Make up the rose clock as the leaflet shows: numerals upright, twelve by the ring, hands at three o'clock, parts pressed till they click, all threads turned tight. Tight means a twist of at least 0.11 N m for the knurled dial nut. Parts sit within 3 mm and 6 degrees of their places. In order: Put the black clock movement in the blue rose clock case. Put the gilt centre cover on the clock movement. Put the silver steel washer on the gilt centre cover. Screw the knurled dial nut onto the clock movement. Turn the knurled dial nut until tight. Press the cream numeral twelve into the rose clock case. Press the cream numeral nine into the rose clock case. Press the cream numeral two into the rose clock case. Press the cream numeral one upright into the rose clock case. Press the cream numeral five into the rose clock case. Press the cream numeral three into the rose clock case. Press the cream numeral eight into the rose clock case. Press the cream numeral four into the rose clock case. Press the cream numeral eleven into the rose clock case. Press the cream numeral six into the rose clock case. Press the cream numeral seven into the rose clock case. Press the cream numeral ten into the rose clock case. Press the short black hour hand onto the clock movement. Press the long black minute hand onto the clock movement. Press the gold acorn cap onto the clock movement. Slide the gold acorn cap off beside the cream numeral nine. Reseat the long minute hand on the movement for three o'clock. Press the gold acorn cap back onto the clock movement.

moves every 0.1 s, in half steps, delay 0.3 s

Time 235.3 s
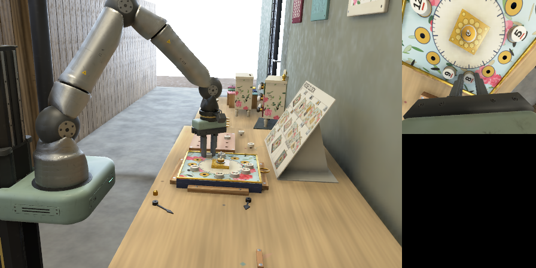C516 R506605548500600500413500451025e439487531

R500496500
R500494502
hold
hold
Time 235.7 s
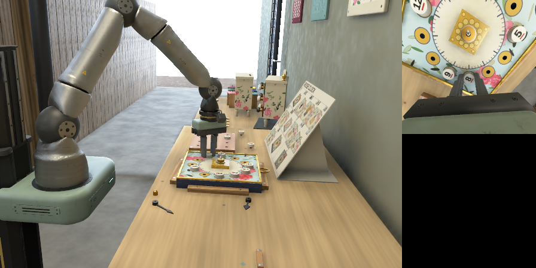C516 R506605548500600500413500451025e439487531

hold
R500494500
hold
hold
R500494500500500500510
R500494500500500500508
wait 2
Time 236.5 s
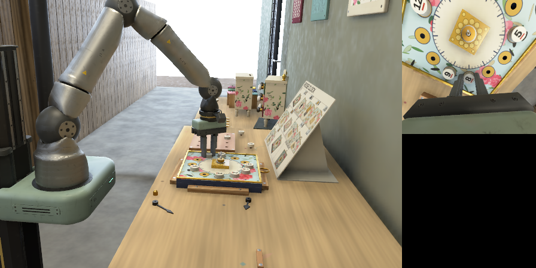C516 R506605548500600500413500451025e439487531

R500496500
R500486502
R498480520
R496482548
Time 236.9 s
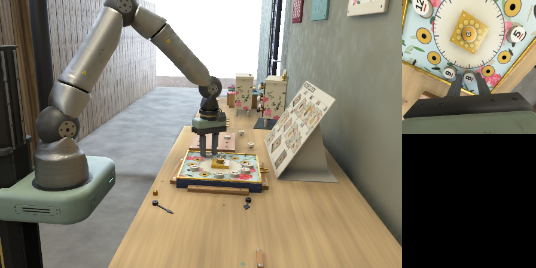C516 R506604548501600500413500451033e439487530

R496486576
R494488598
R493492612
R492496616
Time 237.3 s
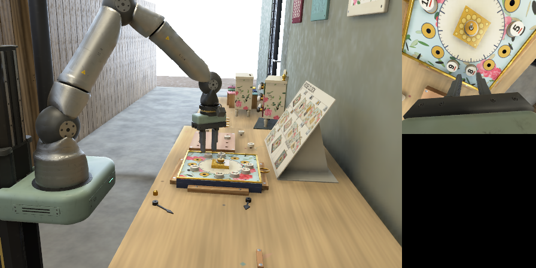C516 R505600553500600500413500451033e437487531

R494498616500500500503
R494500616
R492502616
R492502616502500500500
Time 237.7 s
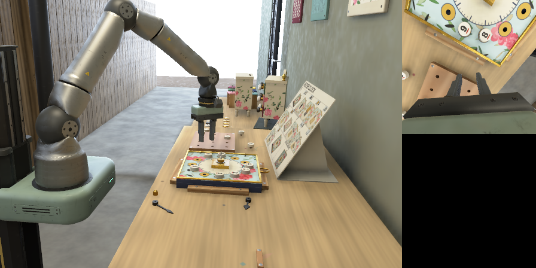C516 R504598576500600500413500451033e436491541

R494504614
R494508616
R493512610
R494516600
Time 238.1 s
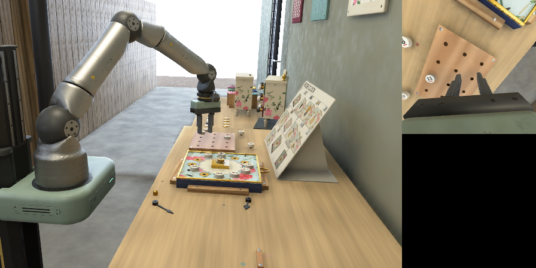C516 R503598602500600500413500451036e437501553

R495518578
R498518548
R500512522
R501506508
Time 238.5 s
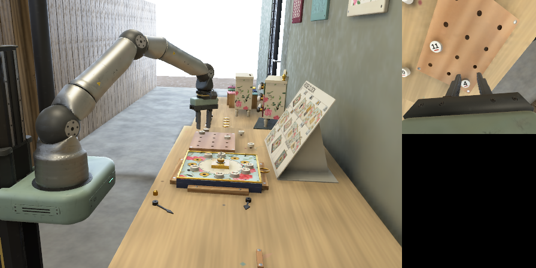C516 R501601626500600500413500451036e440515565

hold
hold
hold
hold
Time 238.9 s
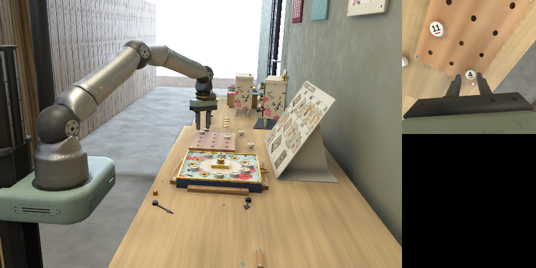C516 R501604633500600500413500451036e442522568

R496508498
R494518496
R496522498
R498520500
R500512500
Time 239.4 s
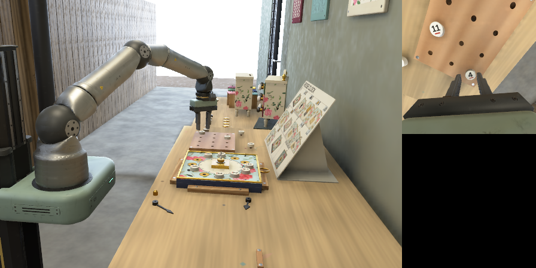C516 R501604632500600500413500451036e441522568

hold
hold
R500500500500500500464
hold
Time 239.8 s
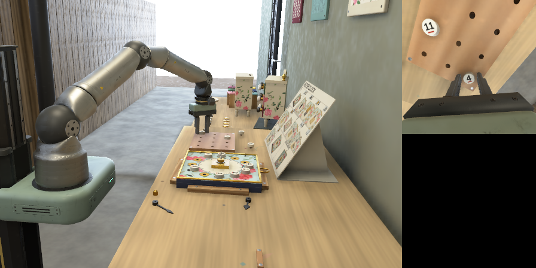C516 R500608632500600500413500451036e441522569

hold
hold
hold
hold
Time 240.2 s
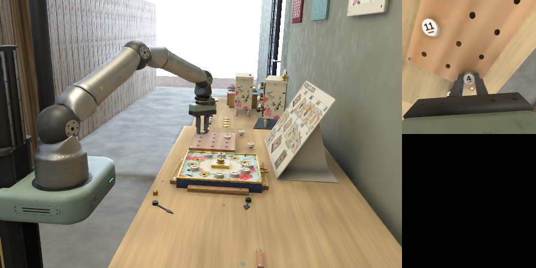C516 R500608632500600500413500451025e441522569

R500486500
R501472494
R500468472500496500500e487466487
R501470444500490500500
R501474416500484500500
R503478394500482500500
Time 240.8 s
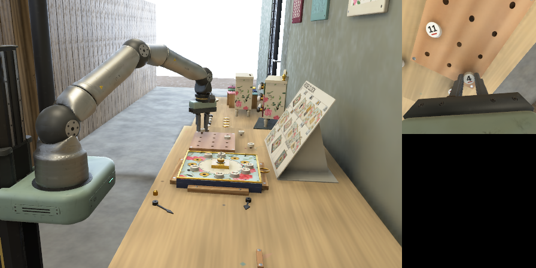C516 R500604631500600500413500451025e441521568

R504484384498480500500
R502488382498480500500
R502492384498480502500
R502492384500480502500
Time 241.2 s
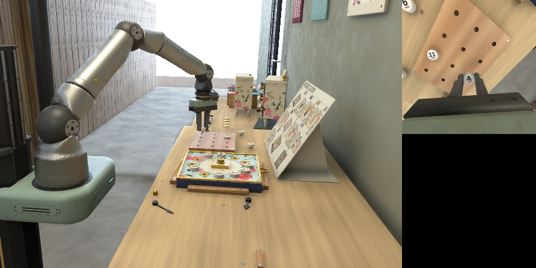C516 R501599611501600501420501441025e438506559

R502494384500480500500
R502494382498480500500
R502496382498480502500
R502498384500480502500
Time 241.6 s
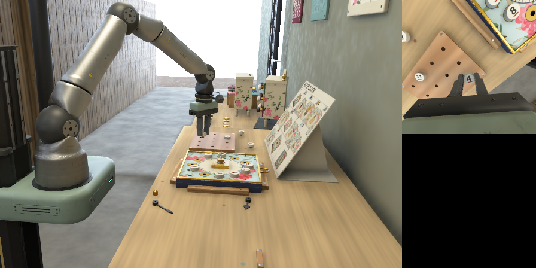C516 R501597585500600501430501429025e436493545

R502498384500480500500
R502498384498480500500
R504500384498480500500
R502502382500480500500
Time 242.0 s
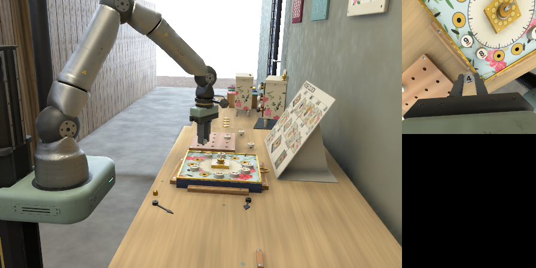C516 R501597559500600501442500419025e435485531

R502504382500480500500
R502506384500480500500
R503508394498482500500
R502510406498484500500e506500476
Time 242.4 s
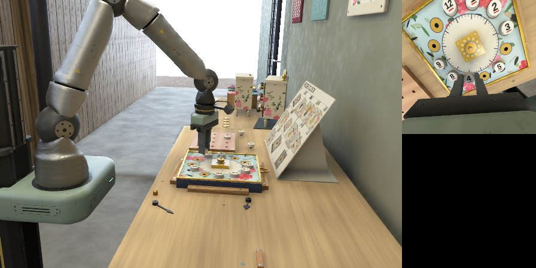C516 R502597533500600501455501411025e434481518

R502512434500488500500
R499512462500492500500
R500508482
hold
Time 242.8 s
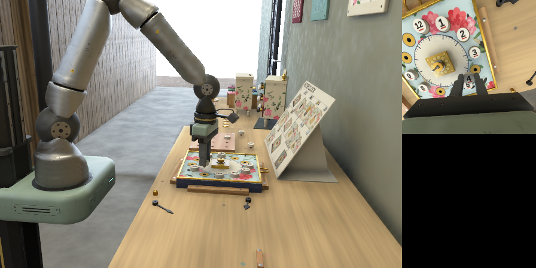C516 R502599511500600500467501406025e435479510

hold
hold
hold
hold
hold
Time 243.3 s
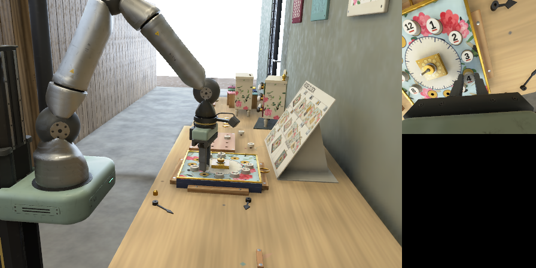C516 R502600508500600500470500405025e436480509

R502508502
R502516504
R502518502
R500516500
R498514500
R500512500
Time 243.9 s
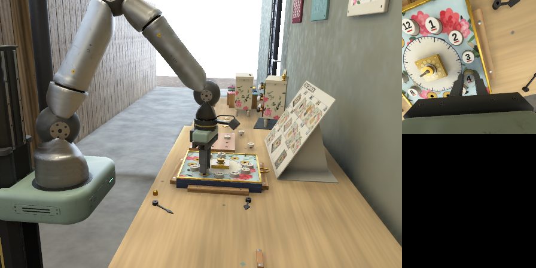C516 R502603508500600500470500405025e437480509

R500510500500500502500
R500514500
hold
hold
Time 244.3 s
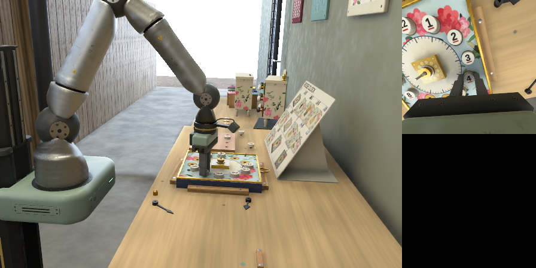C516 R502605508500600500470500405025e439481510

R500506502
R500500502
R500496502500500500500
R500494502
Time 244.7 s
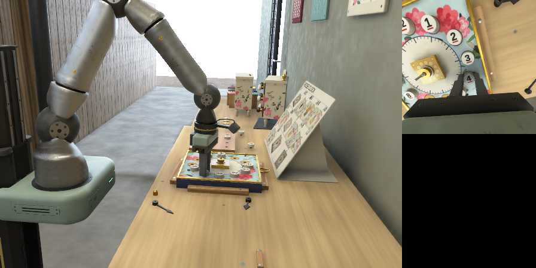C516 R502605508500600500469500405025e440481510

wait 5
R500494502500500500510
R500494502500500500508
hold
hold
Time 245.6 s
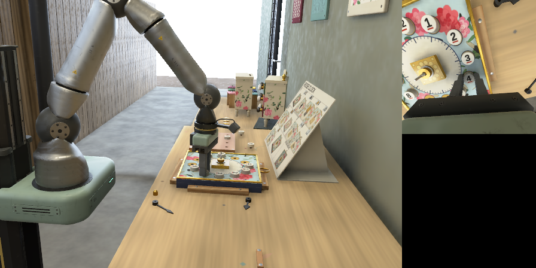C516 R502605508500600500469500405025e439481510

R500496500
R500486502
R504480518
R510482545
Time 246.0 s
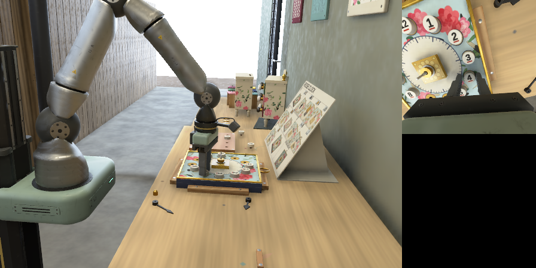C516 R502604509500600500469500405033e439481510

R518486574
R522490596
R525492608
R527494613
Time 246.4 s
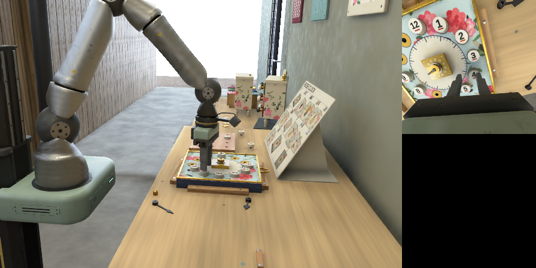C516 R503601513500600500469500405033e437480511

R527496613
R525498612
R525500612
R527500613
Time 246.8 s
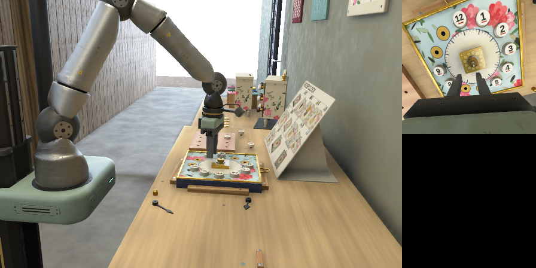C516 R509598536500600500469499405033e440484520

R527502613500500500503e519540560
R527502611e519544560
R525504610e521550556
R527504613502500498500e524556554
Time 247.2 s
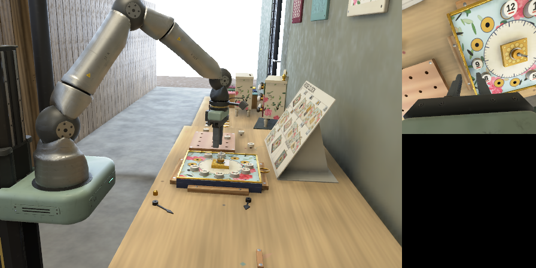C516 R514598561499600500469499405033e445491531

R527506613e525562556
R525508610
R525512606
R524514596
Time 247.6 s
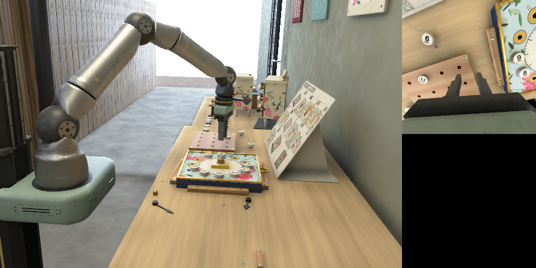C516 R520599586500600500469499405036e450502544

R518516576
R510516549
R506512525
hold
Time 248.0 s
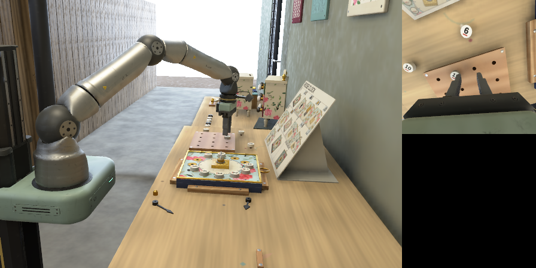C516 R526601608500600499469499405036e456519556

hold
hold
hold
hold
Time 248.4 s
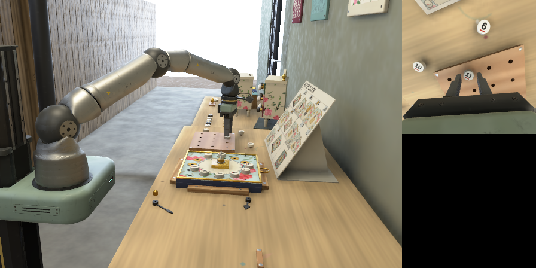C516 R527604615500600500469500405036e459527559

R500508502
R500516502
R498522502
R498520500
hold
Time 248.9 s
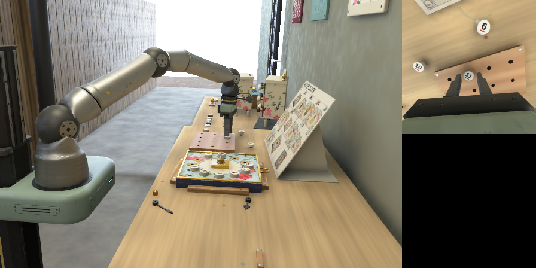C516 R527604615500600500469500405036e459527559

hold
R500500500500500500464
hold
hold
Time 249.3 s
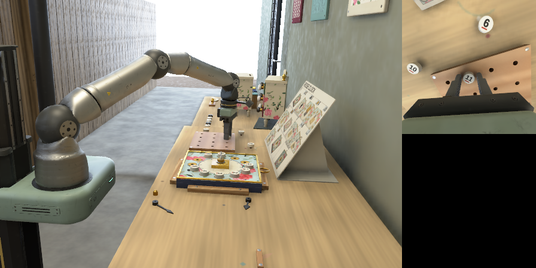C516 R527608616500600500469500405036e459529560

hold
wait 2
R502488500
R502476496500498500500
R502466476500492500500
